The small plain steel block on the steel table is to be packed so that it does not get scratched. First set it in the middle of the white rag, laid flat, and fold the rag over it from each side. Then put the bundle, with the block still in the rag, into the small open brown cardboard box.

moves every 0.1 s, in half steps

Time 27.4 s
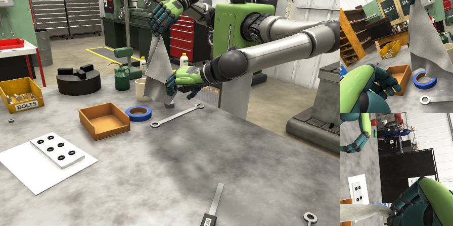C526 R487537500430571490491478403000t515537626i521553626m503549627r488547622l473549609e489508608 L507576454486588545587532463038t515479624i521426625m504426625r487425622l473423609e612530449

R506504498503480526500 L464474536506508466500
R506504498501480524500e491512511 L468480534504506468500
R504502500501488514500e490516507 L479486521503504480500
hold
hold
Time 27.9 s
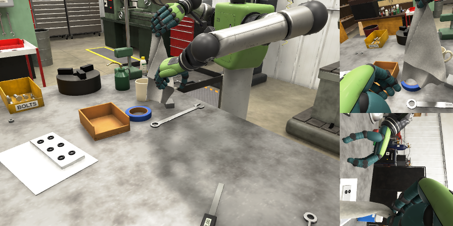C526 R488538500421559482507479402000t515537626i521553626m503549627r488547622l473549609e488509610 L501572461508587548591514460040t515481624i521426625m504426625r487425622l473423609e597519450

hold
hold
hold
L500500500
hold
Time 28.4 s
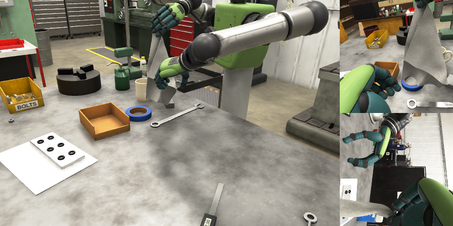C526 R488538499421559482507479402000t515537626i521553626m503549627r488547622l473549609e488509610 L501572461508587548590514460040t515481624i521426625m504426625r487425622l473423609e597519450

hold
hold
hold
hold
hold
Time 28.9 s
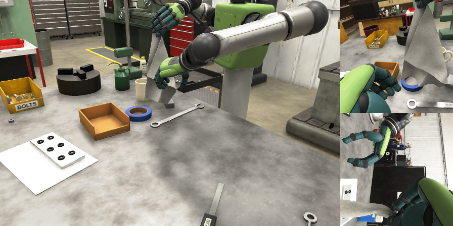C526 R488538499421559482507479402000t515537626i521553626m503549627r488547622l473549609e488509610 L501572461508587548590514460040t515481624i521426625m504426625r487425622l473423609e597519450

hold
hold
hold
hold
hold
